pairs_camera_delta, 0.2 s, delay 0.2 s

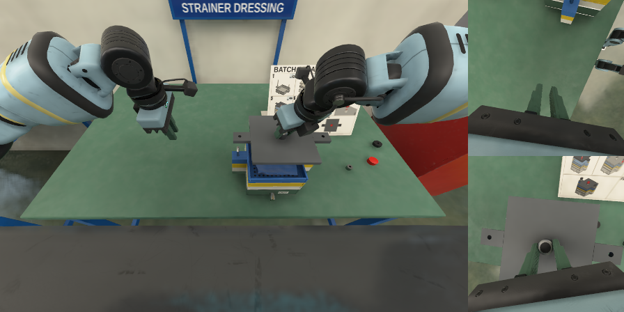R 143 -68 450, -12 27 96, 94 -27 20, 27. L -175 -67 445, 1 45 89, 1 89 -45, 16. Base. Head 0 54. Camera 568, 0 -58 -81

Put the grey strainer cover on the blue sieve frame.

R: position x=-3 y=+15 z=+10 grip=-27 | L: position x=+0 y=+0 z=+0 | head pan=-0.1 tilt=+0.0
